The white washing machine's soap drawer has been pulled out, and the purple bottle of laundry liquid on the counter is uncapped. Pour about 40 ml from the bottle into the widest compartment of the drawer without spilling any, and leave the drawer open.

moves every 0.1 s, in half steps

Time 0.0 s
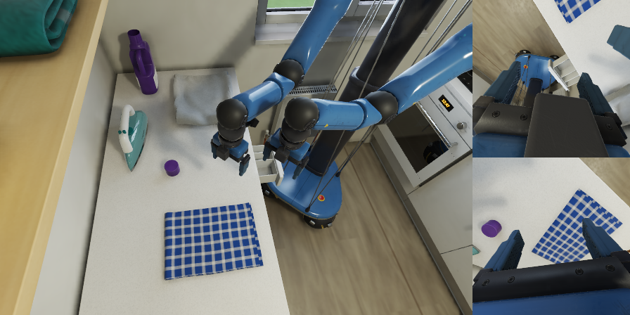C557 R502670350500600500581500441094e548631412 L541660343500600500419500559094e609627375

hold
R500504500 L500504500
R500516500e500518500 L500516500e500518500
R502532501e500536500 L502532501e500536500
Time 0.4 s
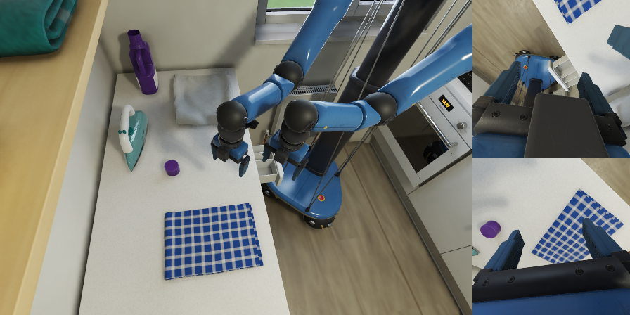C557 R502673350500600500581500441094e548632413 L541663343500600500419500559094e609628375

R500544500e502544501 L502546501e502544501
R498550499e502542501 L498550499e502544501
R500550500e502544501 L500550500e502544501
R502544501e502542501 L501544503e500542500
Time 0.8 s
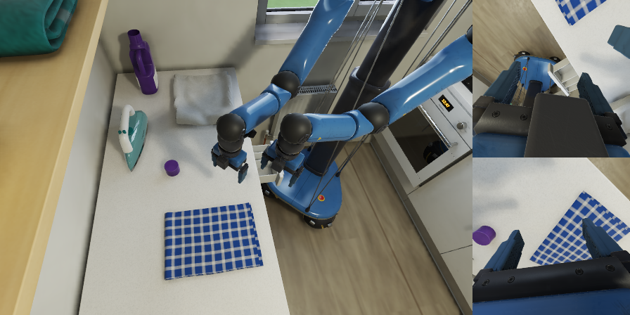C557 R502684350500600500581500441094e548642413 L541674343500600500419500559094e610638376

R502538501e500540500 L501538503e500540500
R502536501e500540500 L500534500e498538499
R502532501e500540500 L500532500e498538499
R500524500e499536497 L500524500e498534499
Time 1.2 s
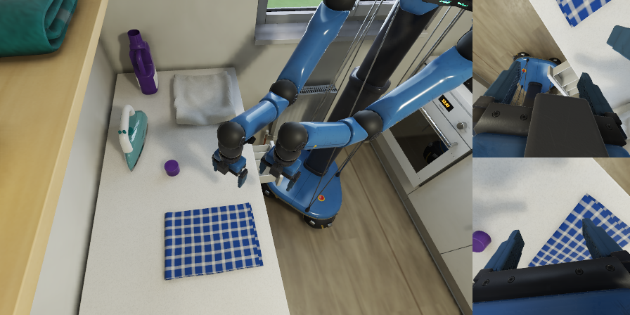C557 R502691350500600500581500441094e548651413 L541681343500600500419500559094e610647376

L500512500
R500500500
hold
hold
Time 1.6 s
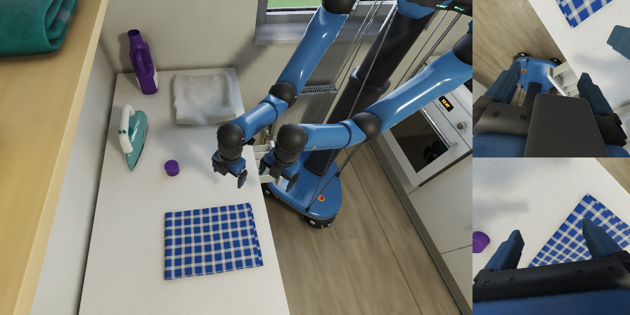C557 R502693350500600500581500441094e548653412 L541682343500600500419500559094e609649375

hold
R485508513505496504490 L512500479500496500500
R470514526511490510488 L523500456500490500500
R458518537515486514500 L535500437500486500500
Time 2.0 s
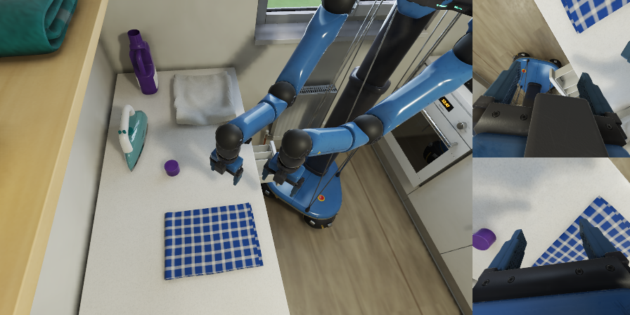C557 R498695354495600505584507446082e547653413 L544682337500600500416500555094e611649373

R450520545519484516494 L543500425500484500500
R445520554521482517500 L552500419500482500500
R443518559523480518500 L559500415500480500500
R445516560524480518500 L562500417500480500500
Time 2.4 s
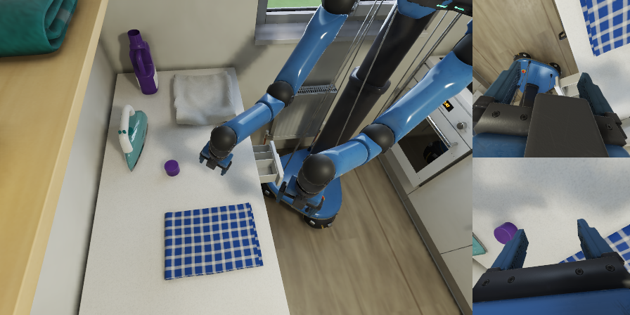C557 R485699366481596520588526461080e546655415 L556683318500600501409500542094e616649364

R446514561524480518496 L566498418500480500500
R445510563524480518500 L569498422498480499500
R446508565524480518500 L570500423498480499500
R449506564524480518500 L575500427500480500500
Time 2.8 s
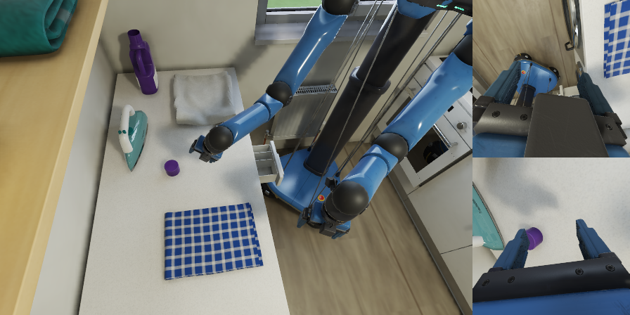C557 R473702380465588533588543481076e546659420 L571683300500600500404500528094e623649355

R452506568525482517495 L578498431500482500500
R452504568525482517500 L579500434500482500500
R452502568524480518500 L582500435498480499500
R454500569524480518500 L585498439498480499500
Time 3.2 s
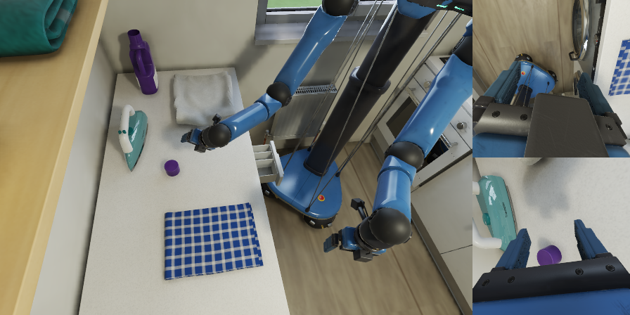C557 R463702395448575542583555503071e548665426 L589683285500600500401500513094e632649348

R456500568525480517496 L585498443500480500500
R456498568525480517500 L582500450500482500500
R458496569525482517500 L574500458500484500500
R457496570525482517500 L559500469500488500500
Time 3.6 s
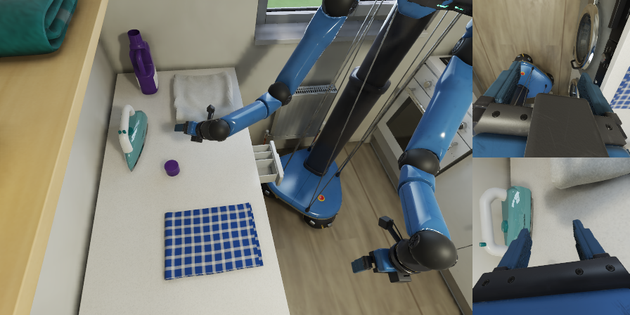C557 R453702410434559546574562527067e551672435 L606683275499600500400499500094e641649342

R458496569525480517495 L544498479498490499500
R460494569526480515500 L523498489
R462494570526480515500 L508498497
R463494569525480517500
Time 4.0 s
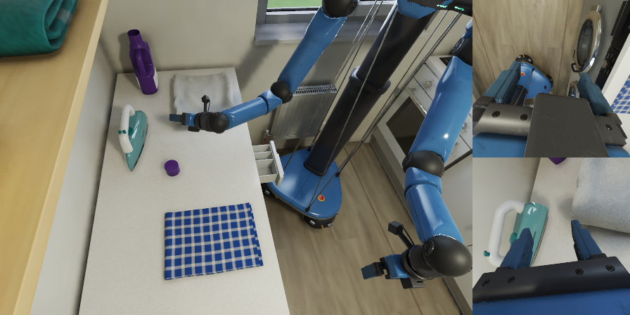C557 R444701425421542545561562550062e555678445 L610682272500600500400500497094e644649340

R463492567526480515496 L499500502
R466490566526480515500
R468490567526480515500
R467492568526480515500
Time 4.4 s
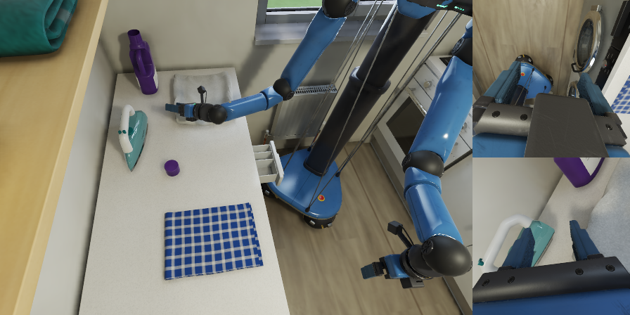C557 R436699440411524539545555570058e559682454 L610683272500600500400500497094e644649340

R466488570526480515496
R469488569527478513500
R472488571525478512500
R473488569526478510500
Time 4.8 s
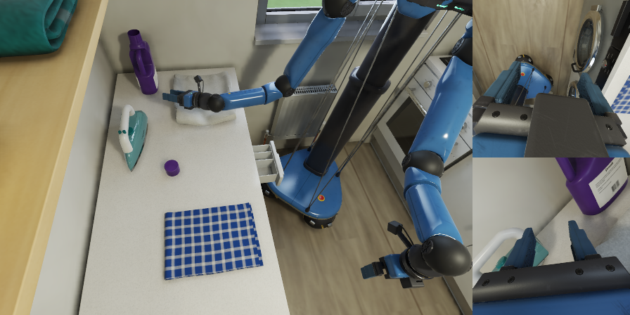C557 R430697456404509527528543586054e562684462 L610682272500600500400500497094e644649340

R474488567527478509495
R477488567528478507500
R477486567526478506500
R478482565527478504500
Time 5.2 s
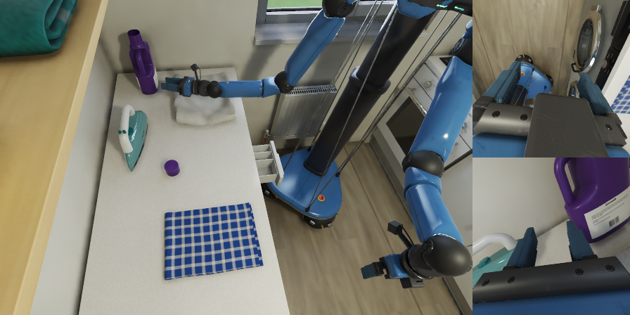C557 R424694471401500511511524596049e562685469 L610682272500600500400500497094e644649340

R479480563527478504496
R485482559523480502500
R490486553522482500500
R493488548519486498500
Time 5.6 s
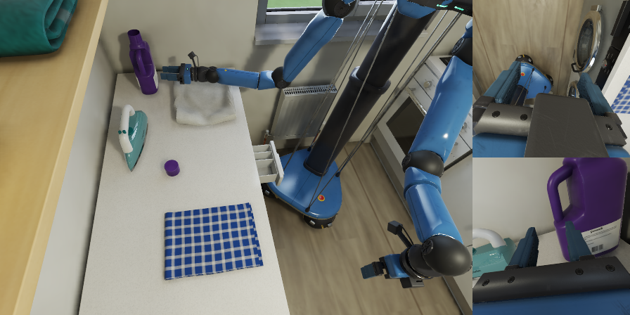C557 R421690483400499496496506600045e559684475 L610682273500600500400500497094e644649340

R493492541516488499500
R496494527511492501500
R499496511504496500497
hold
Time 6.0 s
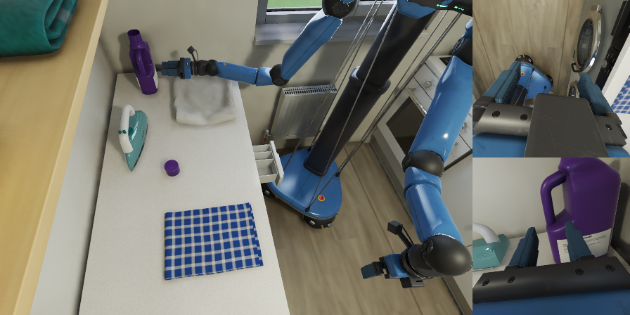C557 R420690488400500491491500600045e557683478 L610682273500600500400500497094e644649340

hold
hold
hold
hold
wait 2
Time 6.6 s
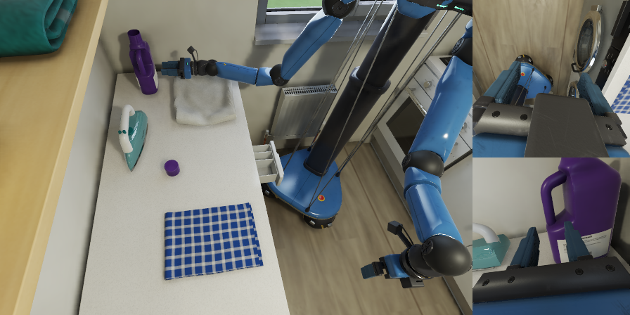C557 R420689488400500491491500600042e557683478 L610682273500600500400500497094e644649340

R497498501
R481496498
R464492492
R452492490
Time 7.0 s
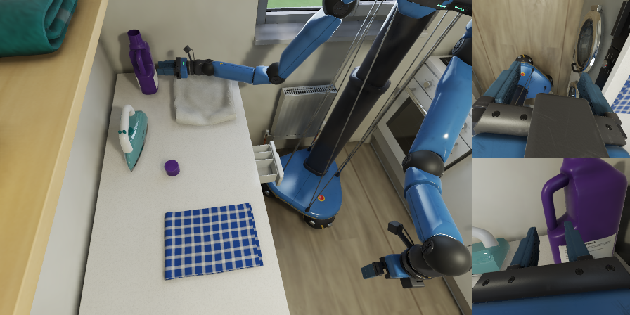C557 R415688487400500491491500600042e553681478 L610682272500600500400500497094e644649340

R447494490
R446496492
R445498494
R445498494500498500500
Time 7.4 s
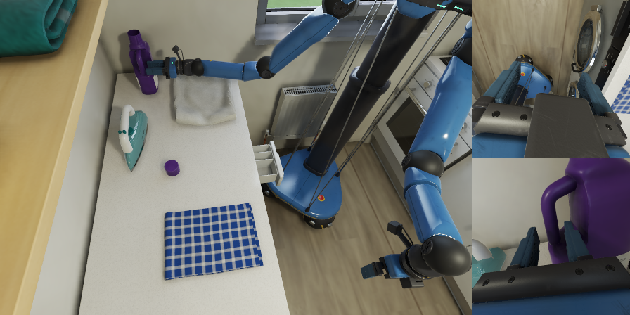C557 R403687485400500491491500600042e541674479 L610682272500600500400500497094e644649340

R447500495
R455500496
R468500498
R483500498
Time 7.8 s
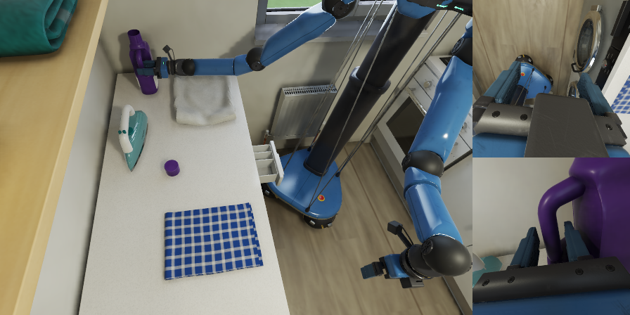C557 R394687484401500490490500599042e529665480 L610682272500600500400500497094e644649340

hold
hold
R500498500500500500460
R500500500
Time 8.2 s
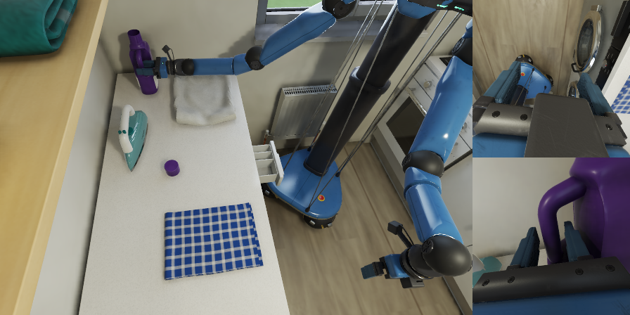C557 R394687484401500490490500599042e528664480 L610682272500600500400500497094e644649340

hold
hold
hold
hold
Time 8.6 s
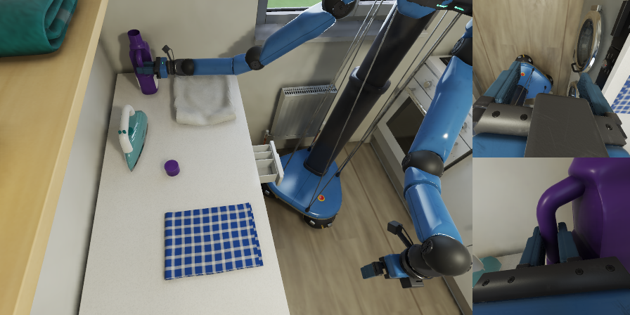C557 R394688485400500490490500600024e528664480 L610682273500600500400500497094e644649340

hold
R501498498500500500500
R501496498
R501484498
R502468496
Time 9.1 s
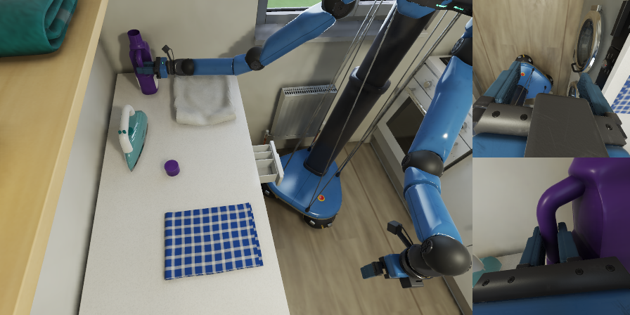C557 R394687484400500490490501600024e529665480 L610682273500600500400500497094e644649340

R505446489501502503500
R512430479505504509500
R523436467506504512500
R528454460504506511500
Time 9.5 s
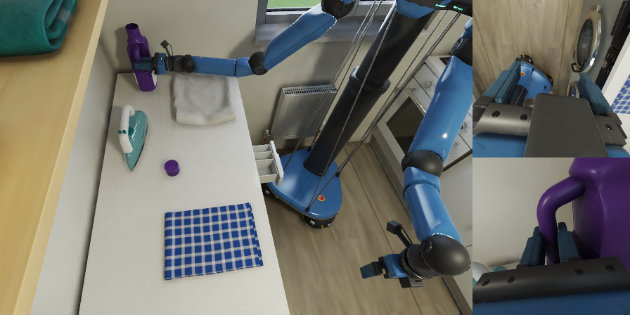C557 R395678480400498493493501600024e533669477 L610682273500600500400500497094e644649340

R520474472
R509484491
hold
hold
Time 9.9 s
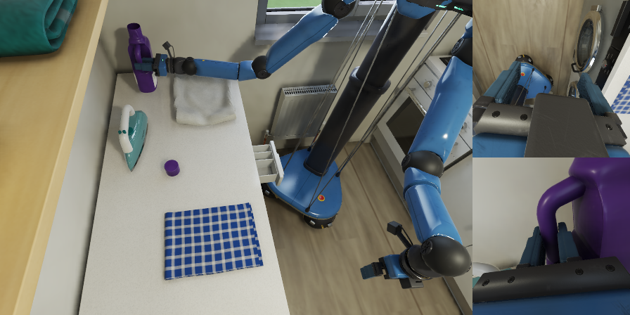C557 R397675476400496495495501600024e535671475 L610683272500600500400500497094e644649340

R505490503505500503500
hold
R512486488506502505500
R525480470505504507500
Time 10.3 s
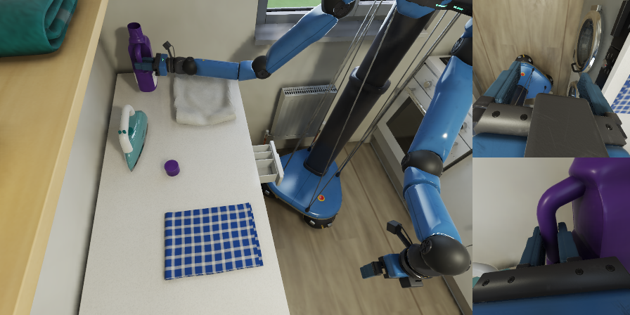C557 R398675476400495495495500600024e536671474 L610682273500600500400500497094e644649340

R531478464503504508500
R527480471503502508500
R522478482
R519482483504502506500
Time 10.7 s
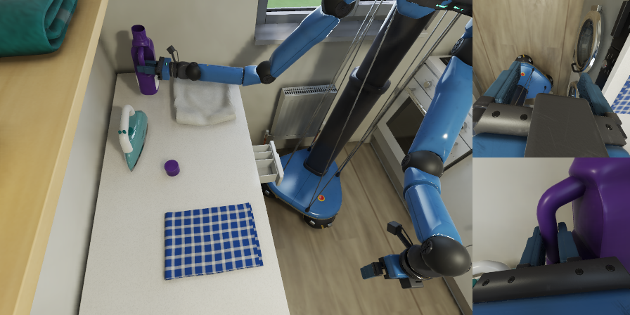C557 R402673469400492498498500600024e541675471 L610683272500600500400500497094e644649340

R519484483
R521486484
R519482483505502504500
R520480481
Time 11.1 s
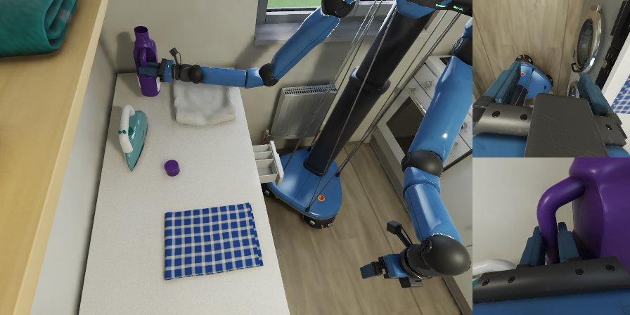C557 R405672466400490500500500600024e544677469 L610682273500600500400500497094e644649340

R540478464503504504500
R565474443501504503500
R582470431500504500500
R588464433500502500500
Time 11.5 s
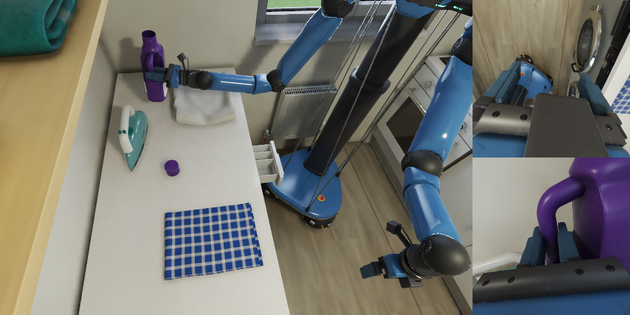C557 R417669454400492504504501600024e554682465 L610682273500600500400500497094e644649340

R588466436497500501500
R588468438496500498500
R589472441496498498500
R589474443496496498500
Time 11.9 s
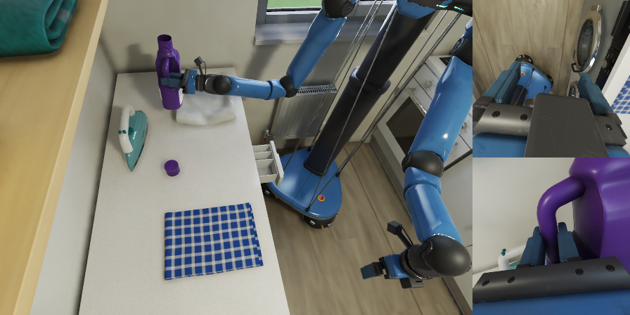C557 R436664440400496504504506600024e568686463 L610683272500600500400500497094e644649340

R591476444495494497500
R593474445495492497500
R594476448492492498500
R596478448492492498500
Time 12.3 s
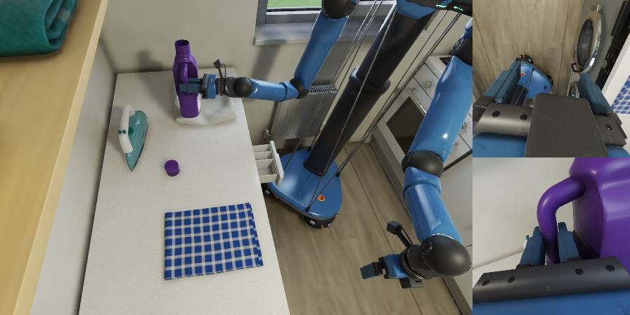C557 R456660428400501500500514599024e580689465 L610683272500600500400500497094e644649340

R598482449492490498500
R598482449491490500500
R597484451491490500500
R597486451489490499500
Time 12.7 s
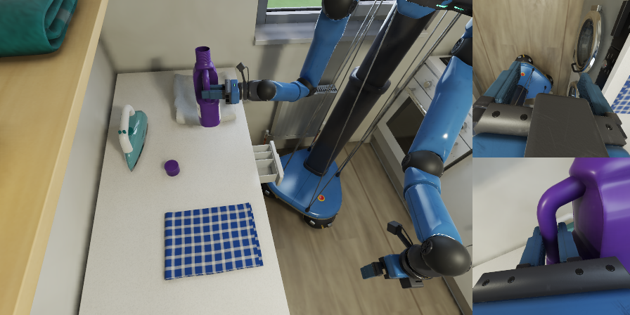C557 R478658417400505493495523597024e589690470 L610683272500600500400500497094e644649340

R597488451488488501500
R598490449488488501500
R599494450487488498500
R599496452487488498500
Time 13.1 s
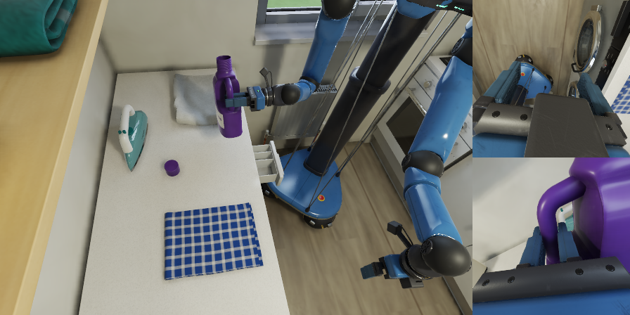C557 R499657405401507485488533594024e593689476 L610683272500600500400500497094e644649340

R599500452487486498500
R599506452486486498500
R597512451484486497500
R595520450484486497500
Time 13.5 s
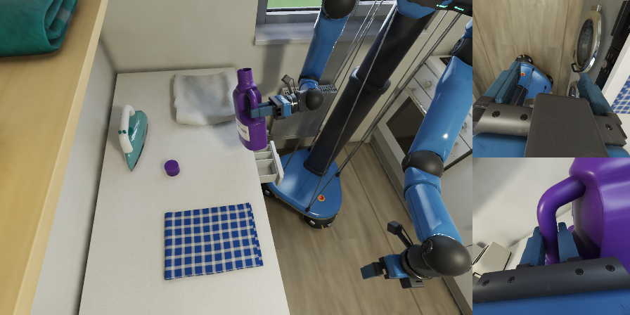C557 R521659394404509474481545587024e592689480 L610683272500600500400500497094e644649340

R593528449485484495500
R590536450485484495500
R585544448485486495500
R581550446486486493500
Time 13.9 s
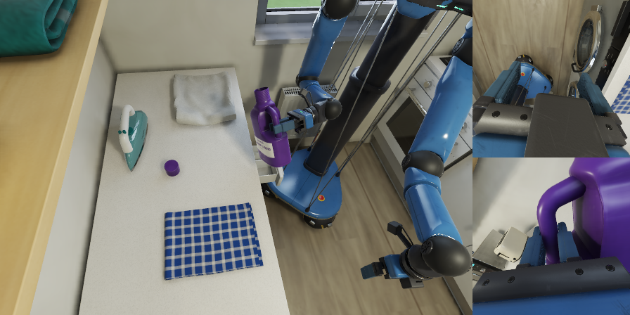C557 R540668383408510463475557578024e590689480 L610683272500600500400500497094e644649340

R575556445484486492500
R570562447483488494500
R565568447486488493500
R561574447486488491500
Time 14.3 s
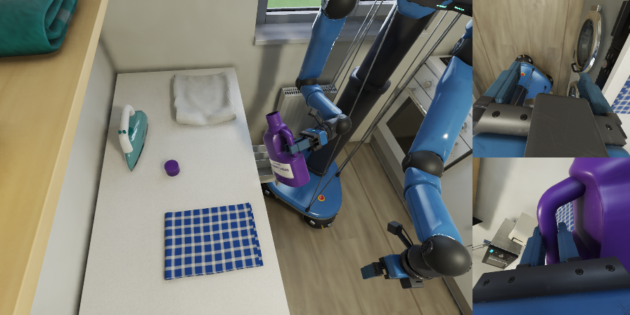C557 R556682371412511453472568568024e590689475 L610683272500600500400500497094e644649340

R556578449485488490500
R553580454483488490500
R537570469481492484500
R517552488476496480500
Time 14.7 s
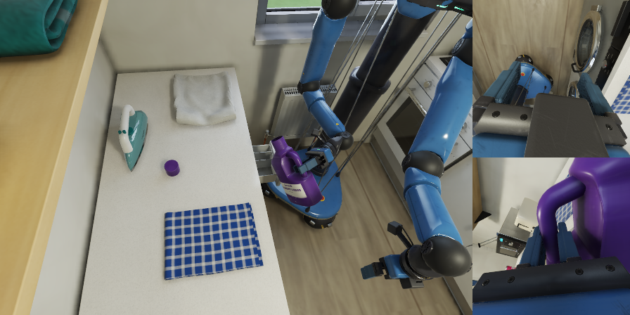C557 R566697362417511445473578556024e591690470 L610683272500600500400500497094e644649340

R504536500473498478500
R498526508473500478500
R495514511475500479500
R495508511478500481500
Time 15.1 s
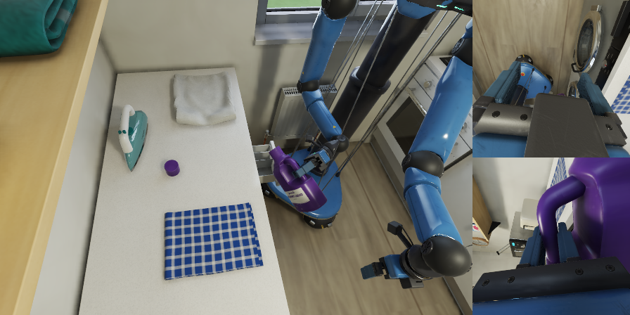C557 R566706362420513441488592537024e590690472 L610683272500600500400500497094e644649340

R497502507483500485500
R497500505486500489500
R497498505490500493500
R501496503495500497500
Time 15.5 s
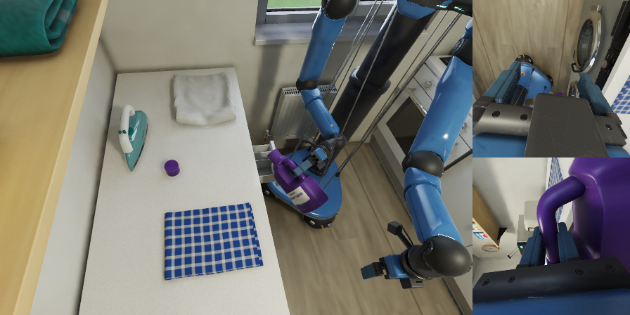C557 R565707363421514440496596528024e590690474 L610683272500600500400500497094e644649340

R502496501
R502496501496500498500
R502496501495500497500
hold
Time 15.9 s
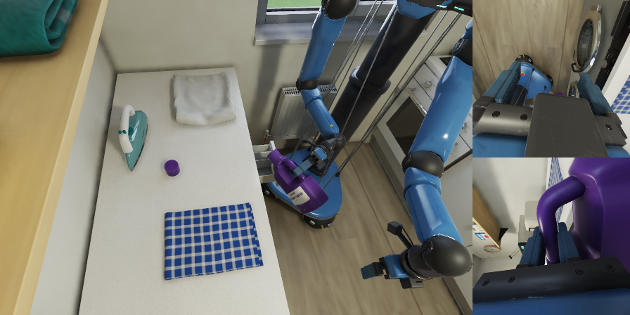C557 R565707363421514440497597526024e590690474 L610683272500600500400500497094e644649340

hold
R501494503
hold
R501496503496500498500
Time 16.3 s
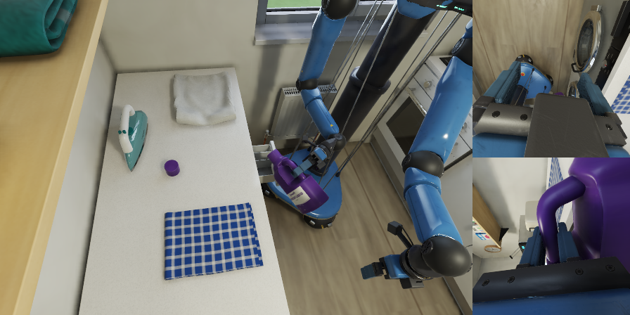C557 R565707363421514440497597526024e590690475 L610683272500600500400500497094e644649340

R500496504493500497500
R499494506489500495500
R497494510488500492500
R497494510486500491500
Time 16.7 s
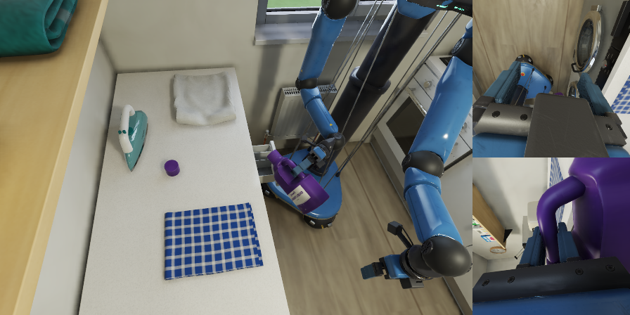C557 R565707363422513439499598521024e589689476 L610683272500600500400500497094e644649340

R499494511488500492500
R499494511489500495500
R498496508491500496500
R498496504493500497500
